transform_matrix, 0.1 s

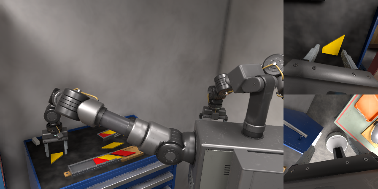R 488 31 1055, 0 0 -100, 0 -100 0, 110. L 257 787 983, 0 1 -100, -45 89 1, 71. Base. Camera -678 300 1657, 93 9 -35, 11 -99 3
right matrix: 1.000 0.001 0.000 0.488 0.001 -1.000 -0.001 0.031 0.000 0.001 -1.000 1.055; gripper: 0.110
left matrix: -0.891 -0.454 -0.001 0.257 -0.454 0.891 0.007 0.787 -0.002 0.007 -1.000 0.983; gripper: 0.071
base: 0.000 0.000 0.000

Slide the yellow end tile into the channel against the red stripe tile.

right matrix: 1.000 0.000 0.000 0.488 0.000 -1.000 -0.001 0.031 0.000 0.001 -1.000 1.055
left matrix: -0.891 -0.454 0.000 0.257 -0.454 0.891 0.007 0.787 -0.003 0.007 -1.000 0.977
